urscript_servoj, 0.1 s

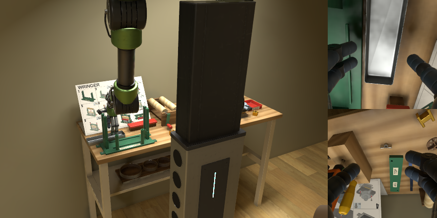R joints 15 -14 112 -45 -77 -88, 423 -400 182, 31 -16 -94, 15 98 -12, 60, tips 0 -39 145, 12 38 146, -12 38 146. L joints -11 11 70 -16 -44 -161, 577 155 62, -2 8 -100, 100 2 -2, 67, tips 0 42 145, 12 -41 146, -12 -41 146. Torso joints 820. Base. Camera -883 571 840, 82 -42 -40, -45 -89 1
servoj([0.2553, -0.2375, 1.9621, -0.7898, -1.3450, -1.5422]) # right
rq_move(134) # right
set_thumb([0.000, -0.039, 0.145]) # right
set_index([0.012, 0.038, 0.146]) # right
set_middle([-0.012, 0.038, 0.146]) # right
servoj([-0.1964, 0.1888, 1.2160, -0.2862, -0.7687, -2.8164]) # left
rq_move(120) # left
set_thumb([0.000, 0.042, 0.145]) # left
set_index([0.012, -0.041, 0.146]) # left
set_middle([-0.012, -0.041, 0.146]) # left
set_torso([0.820])
set_base([0.000, 0.000, 0.0000])

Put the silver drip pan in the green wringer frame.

rq_move(133) # right
servoj([-0.1912, 0.2132, 1.0993, -0.3130, -0.6780, -2.7824]) # left
set_thumb([0.000, 0.043, 0.145]) # left
set_index([0.012, -0.042, 0.146]) # left
set_base([0.000, 0.000, 0.0001])
